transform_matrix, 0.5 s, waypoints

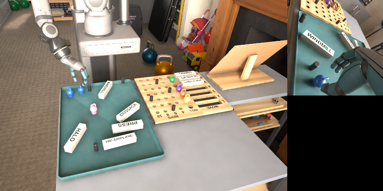R 324 -119 69, 0 0 -100, 67 74 0, 35, tips 13 15 105, 18 63 105, 4 64 105. Base. Camera 1096 -95 548, -76 26 -60, 29 96 5
matrix: -0.739 0.673 0.000 0.324 0.673 0.739 -0.001 -0.119 0.000 -0.001 -1.000 0.069; gripper: 0.035; thumb: 0.013 0.015 0.105; index: 0.018 0.063 0.105; middle: 0.004 0.064 0.105
base: 0.000 0.000 0.000

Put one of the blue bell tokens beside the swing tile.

matrix: -0.739 0.673 0.000 0.323 0.673 0.739 -0.001 -0.119 0.000 -0.001 -1.000 0.034; gripper: 0.034; thumb: 0.013 0.017 0.105; index: 0.018 0.062 0.105; middle: 0.004 0.062 0.105
